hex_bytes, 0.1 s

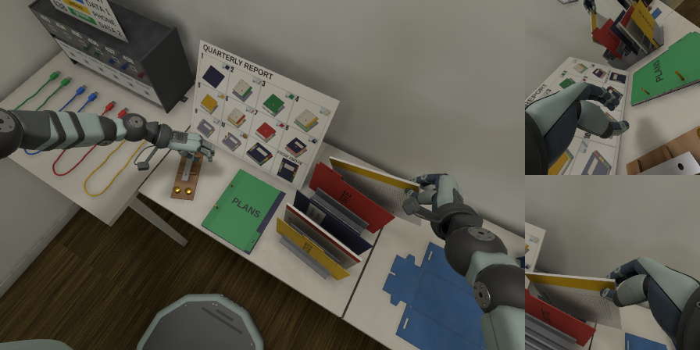R 289 547 219, -28 87 41, 68 -12 72, 1, tips 13 31 104, 21 45 105, 6 45 105, -8 34 48. L -186 743 397, 31 95 -1, -95 31 0, 30, tips 12 -18 104, 20 -61 105, 5 -61 105, -9 -34 55. Base. Camera 841, -2 91 42, 100 2 0

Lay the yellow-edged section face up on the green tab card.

8508087937F872C7DFFFF8008008008008008008008008008008008008008008008008008009F1800800800800800800800800800800800800800800800
